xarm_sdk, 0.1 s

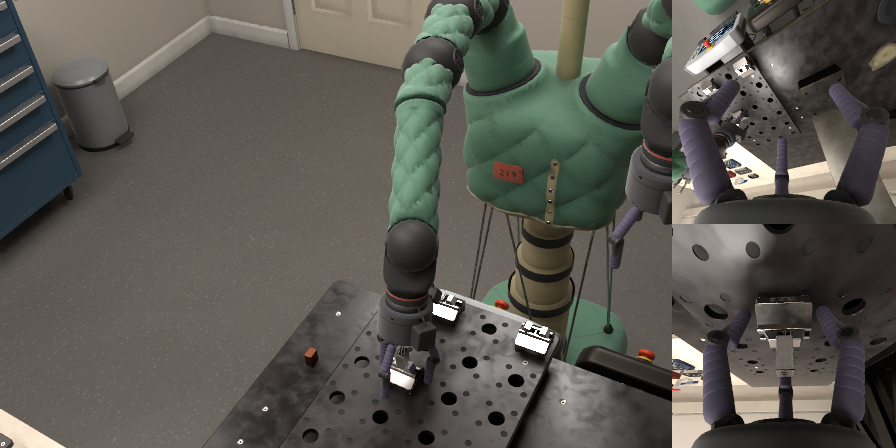R 774 9 23, 27 0 -96, -48 87 -13, 80. L 620 311 298, 0 0 -100, 0 100 0, 102. Camera 1416 404 1024, -60 -45 -66, -52 85 -10
right.set_servo_cartesian([774.5, 8.9, 22.9, -172.2, 13.6, -149.0])
right.set_gripper_position(669)
left.set_servo_cartesian([620.0, 310.9, 298.0, -179.9, -0.1, 180.0])
left.set_gripper_position(850)

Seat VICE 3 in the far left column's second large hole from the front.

right.set_servo_cartesian([773.8, 9.1, 20.1, -172.2, 13.7, -148.9])
left.set_servo_cartesian([619.8, 310.8, 298.2, -180.0, -0.1, 180.0])
